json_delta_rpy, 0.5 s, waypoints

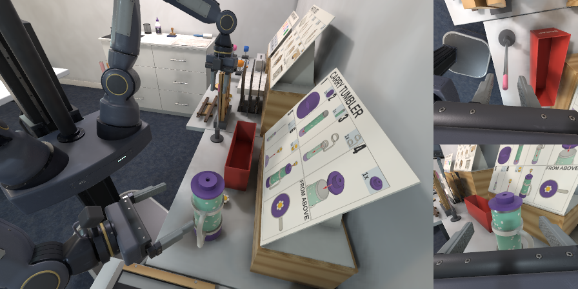R 531 -8 1005, 25 96 -14, 97 -26 0, 110. L 319 445 1055, 3 -17 -99, 98 20 -1, 40. Base. Camera 744 -155 1388, -44 63 -64, 80 60 3

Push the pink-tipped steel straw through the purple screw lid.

{"right": {"position": {"x": -0.1, "y": 0.0, "z": 0.1}}, "left": {"position": {"x": -0.4, "y": -0.2, "z": -14.1}, "grip": 0.00}, "base": {"forward": 0.1, "left": 0.1, "turn_left": 0.0}}
